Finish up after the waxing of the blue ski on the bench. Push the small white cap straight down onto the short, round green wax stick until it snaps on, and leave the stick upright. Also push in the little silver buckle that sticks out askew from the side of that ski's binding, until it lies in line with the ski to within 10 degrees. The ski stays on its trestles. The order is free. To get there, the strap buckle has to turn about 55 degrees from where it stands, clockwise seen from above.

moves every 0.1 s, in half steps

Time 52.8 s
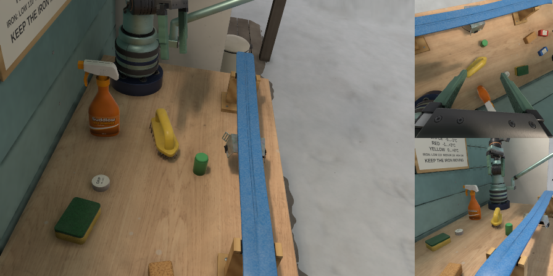C539 R494613462514594469457478412080

hold
R495506495500504500500
R488516486500510498497
R480530473497520496500
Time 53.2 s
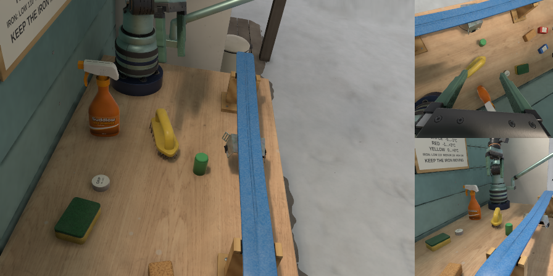C539 R492615460514594468453478415077

R470542460497526494500
R463550453497532492500
R460554449497534492496
R456558446497534492500
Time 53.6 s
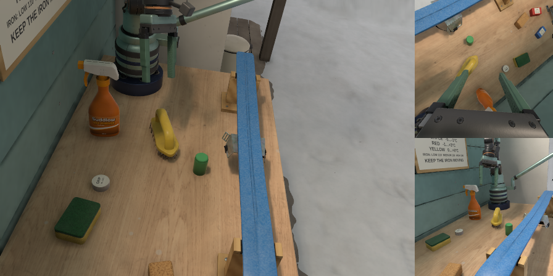C539 R486626450511593464434480428073

R453560442495534493500
R453560440495536491500
R451562440495536491495
R451562440493534491500
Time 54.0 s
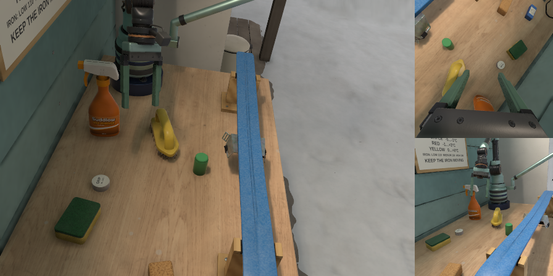C539 R477639438507591459417483448068

R449566437493534491500
R448566435493534491500
R448568435493534491495
R449566437493532491500
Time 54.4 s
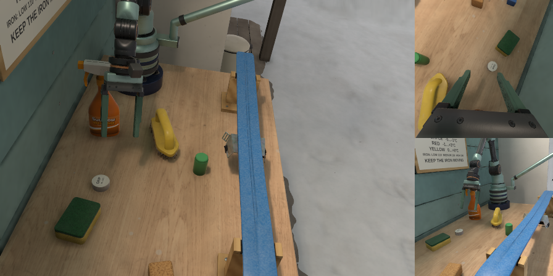C539 R467653425503589454406487470063

R449568437493532491500
R453568442493528491500
R461566451493522493500
R473558467495514495500
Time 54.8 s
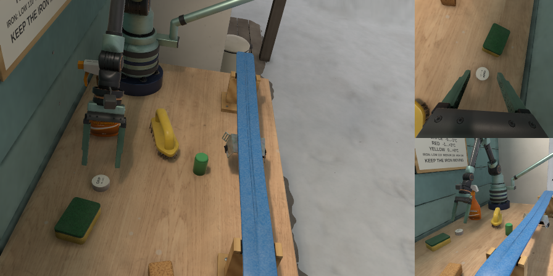C539 R459667414499587450401492488063

R488546486
R495530495498502500500
R498516498
hold
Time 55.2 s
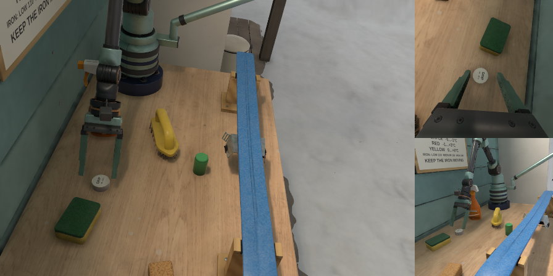C539 R458673412499586450401492490063

R500502500
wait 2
R502502500500500500495
R506514499
R510524499500498500493
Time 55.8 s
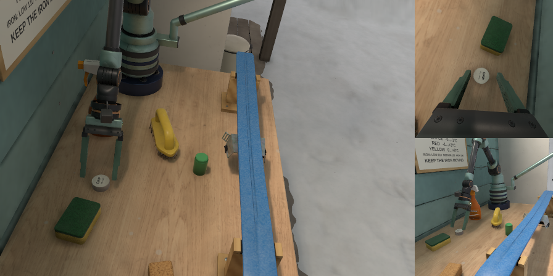C539 R458675412499586450401493490056

R508528499
R504526499
R502516500
hold
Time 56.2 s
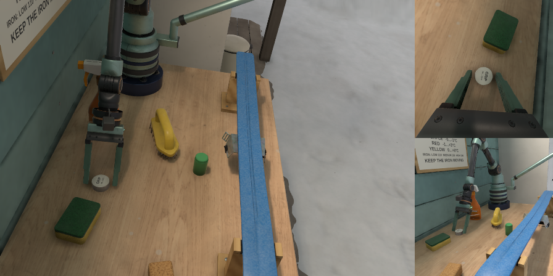C539 R459679412499586450401493489056

hold
R500500500500500500460
R500502500500500500460
R500502500500500500460
R500500500500500500490
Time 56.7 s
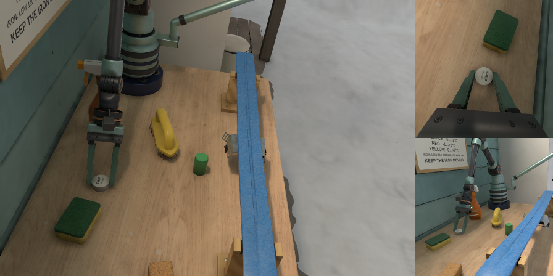C539 R459679412499586449401493489041

R500500500500500500490
R500500500500500500490
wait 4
R504482501500498500500
R511462505500496500500
R538452513500490500500
R566454523500484500500
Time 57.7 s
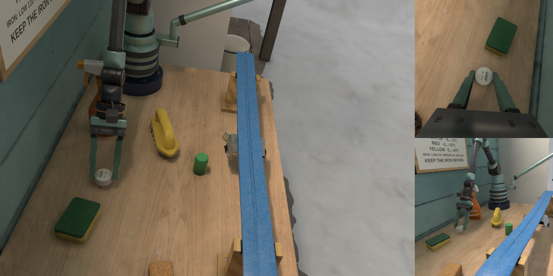C539 R462673413501586449401492486041

R587464530502480500500
R598472533502476500500
R606476535500474500500
R606478537500474500500
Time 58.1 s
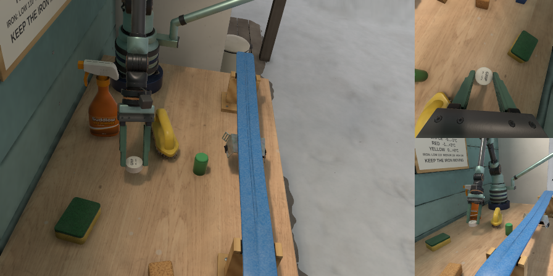C539 R481666420509586450405492470041

R606478537500474500500
R608476537500472500500
R608478537500472500500
R606478537500474500500
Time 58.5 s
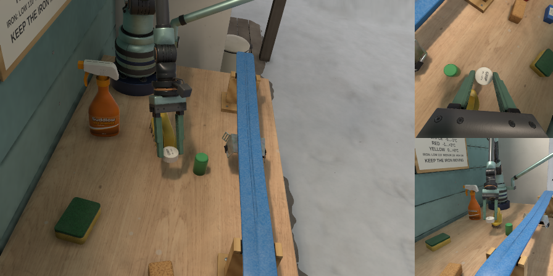C539 R502661428518586453413492452041

R600482534500476498500
R589488532500478500500
R562506521500486500500
R532520512500492500500
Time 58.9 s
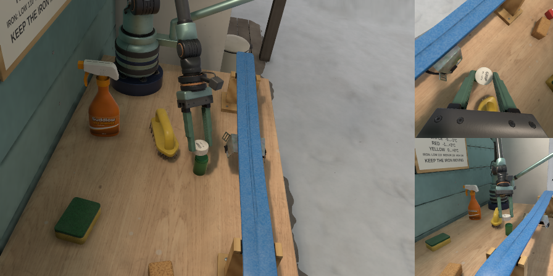C539 R518659433525586456421492439041

R513520506
R504512501
R500506500
R500502500
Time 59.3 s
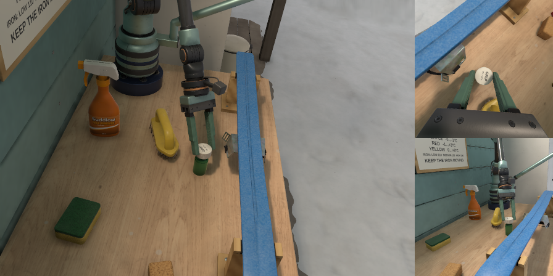C539 R520662434526586457422492438041

hold
hold
R500512502
R499524504
R499526504
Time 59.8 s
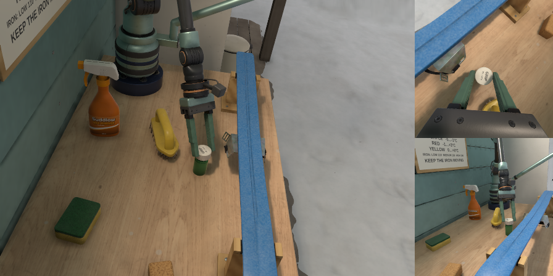C539 R520665435526586457422492438041

R500518500
R500514500
R500510500
R500506500
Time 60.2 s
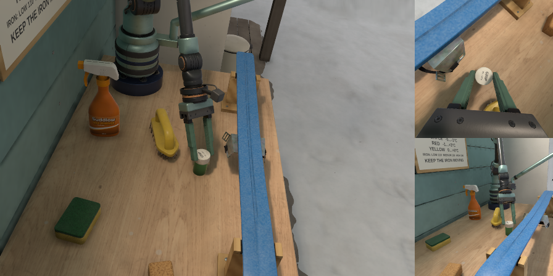C539 R520668435526586457422492438041

hold
R500500500
hold
R500502500
R500508500
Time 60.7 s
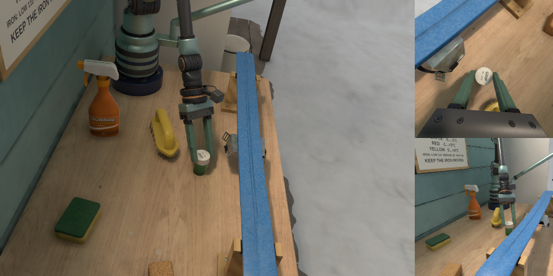C539 R520669435526586457422492438041

R498514502
R499518504
R497524505
R497526505
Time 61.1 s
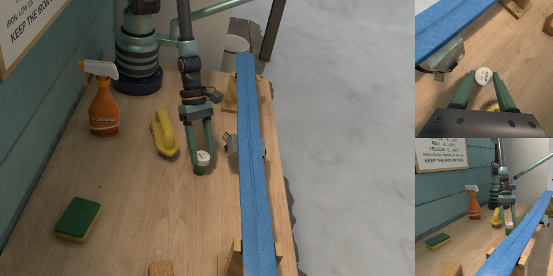C539 R520670435527585455422492438042

R497522505
R497508505
R498496502
R498490500
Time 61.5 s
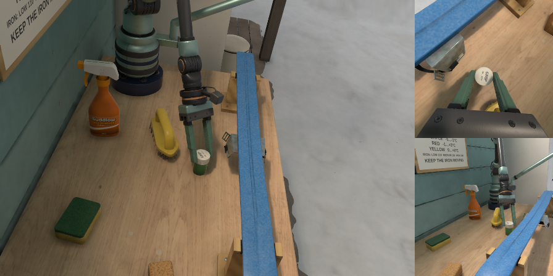C539 R520669435526586457422492438041

R500484498
hold
hold
R500500500
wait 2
R500504500
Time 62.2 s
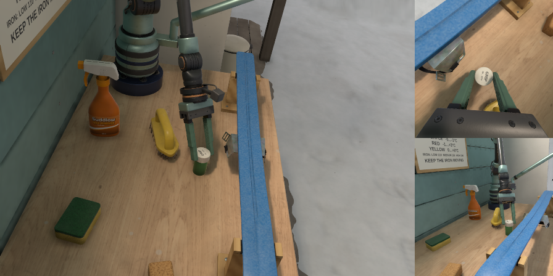C539 R520668435526586457422492438041

R500508500
R500510500
R500508500
hold
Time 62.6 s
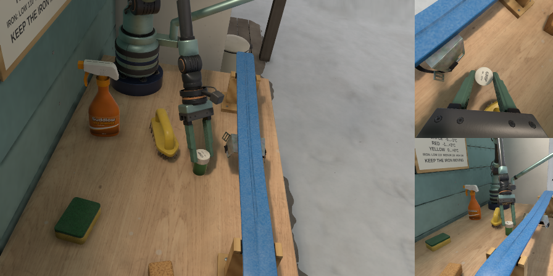C539 R520669435526586457422492438041

R500502500500500500519
hold
hold
hold
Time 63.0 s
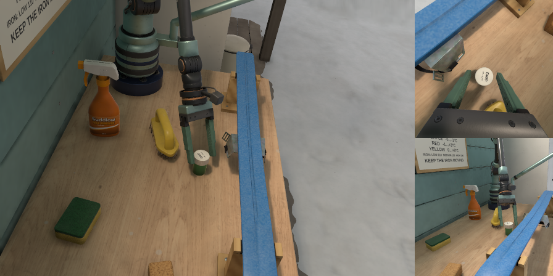C539 R520670435526586457422492438060

hold
hold
R500482500
R500464500500500500496
R500458500
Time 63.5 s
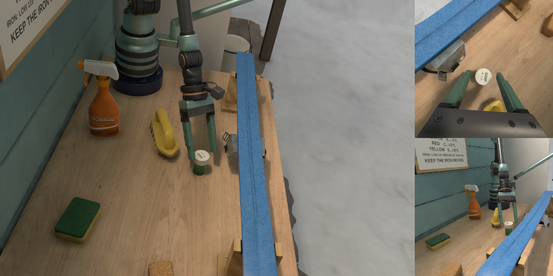C539 R520665435526586457422492438057

R500466500
R497480496
R495494495500502500460
R495500493500502500460
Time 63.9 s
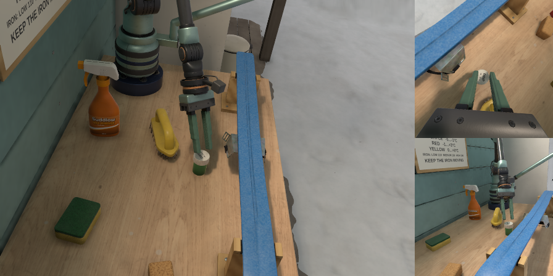C539 R519662434526586457421492439016

R495504493500502500474
R495504495500502500500
hold
R500512500
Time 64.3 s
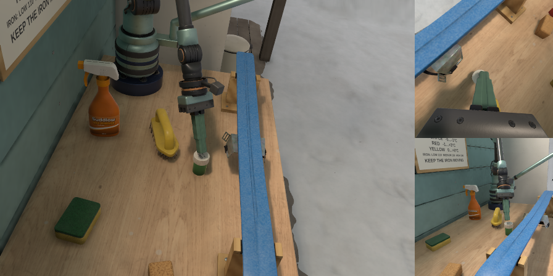C539 R518662433525586456421492440000

R500524500
R500526502
R498522502
R498520502
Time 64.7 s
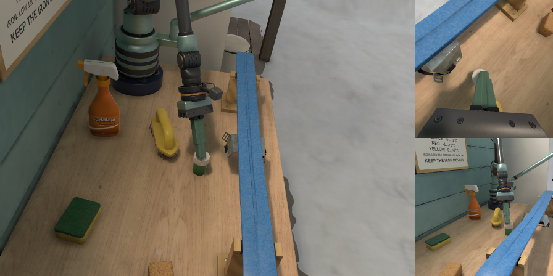C539 R518666433526586456421492440000

R497526505
R497526507
hold
R499514504
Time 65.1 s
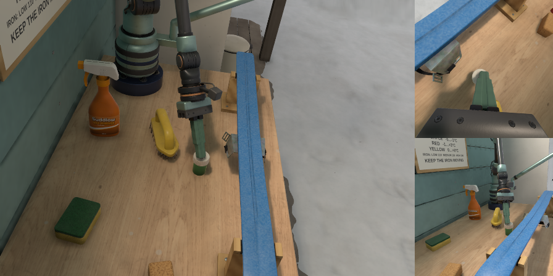C539 R518666433526585455421492440000

R498502502
R500490502
R500478500
R500470498
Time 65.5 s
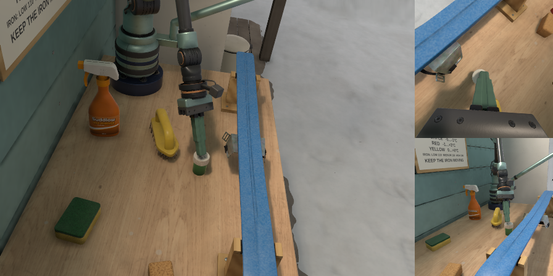C539 R518663433525586456421492439000

R500474500
R500484500
hold
hold
hold
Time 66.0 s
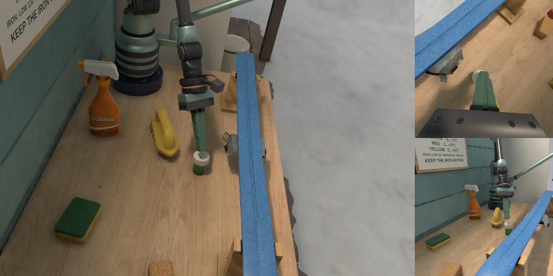C539 R518660433525586456421492439000

R506492511495498497500
R512486527491494495500
R518480542485490492500
R521480549482488488500
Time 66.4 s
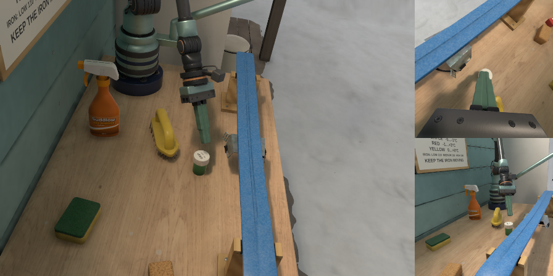C539 R521657440531581451423491436000

R522484551482488486500
R521494548484490488500
R515510534489492492500
R511520519
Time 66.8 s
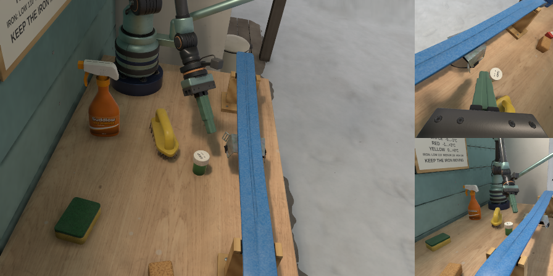C539 R524657448540573445427490432000

R505518507
R502512502
hold
hold
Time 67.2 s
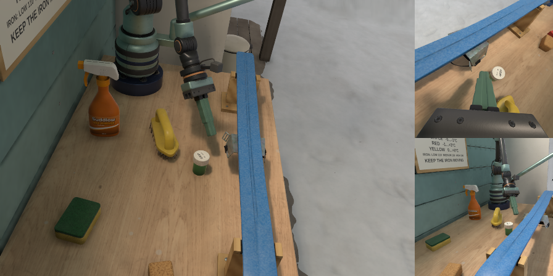C539 R524659448540574446427490432000

hold
R513506504500496500500
R523512509500492500500
R528514512500492500500
R524510513500492500500
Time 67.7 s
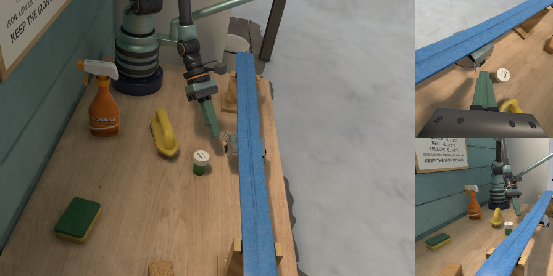C539 R528661450542574447430490430000

R522506511
R518504510500496500500
R513504506500496500500
R509502505
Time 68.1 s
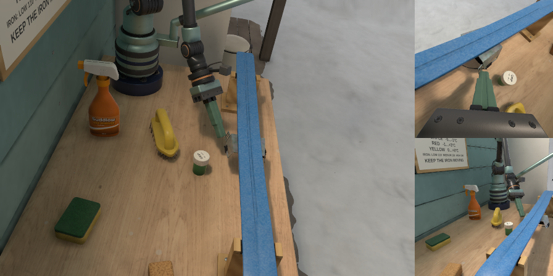C539 R531662451544573449432490427000

hold
R502500502
hold
hold
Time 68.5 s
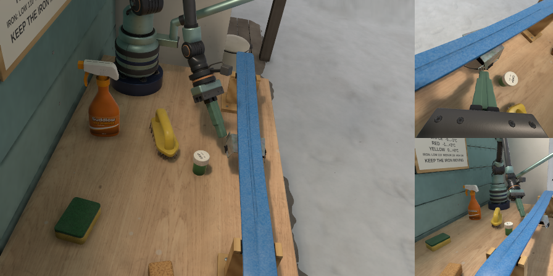C539 R532662452545573449433490427000

hold
R481490493500506500510
R462474485500510500533
R447450479502514502500
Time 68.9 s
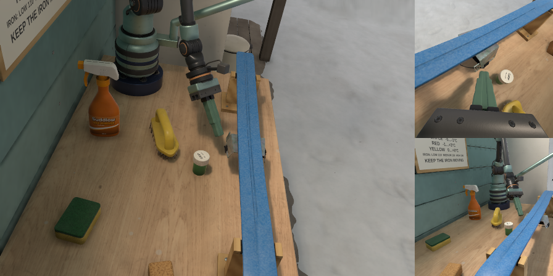C539 R528660450543573447430490429000

R440432478505516503540
R438424479505518503540
R440428478505516503540
R453444482503512504500
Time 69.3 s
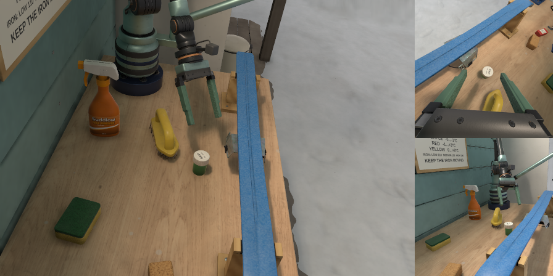C539 R517646446535576445423491437080

R468460486502508502500
R483478492
R492492497500502500500
hold
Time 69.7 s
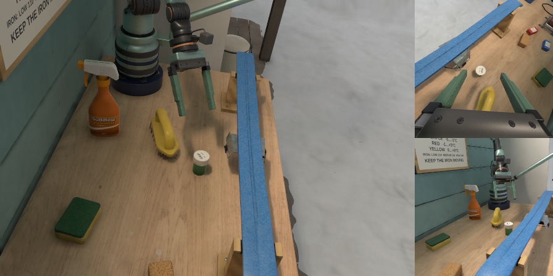C539 R512640445532577445420490440080

hold
hold
hold
hold
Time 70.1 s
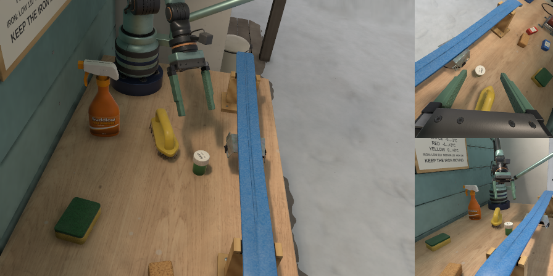C539 R512640445532577445420490440080

hold
hold
hold
hold
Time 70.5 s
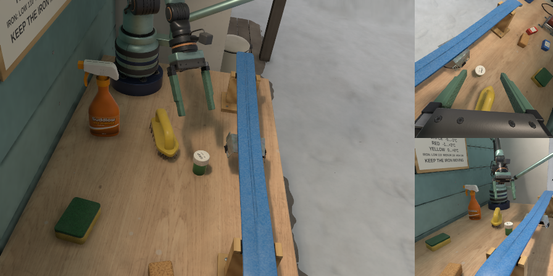C539 R512640445532577444420490440080

done
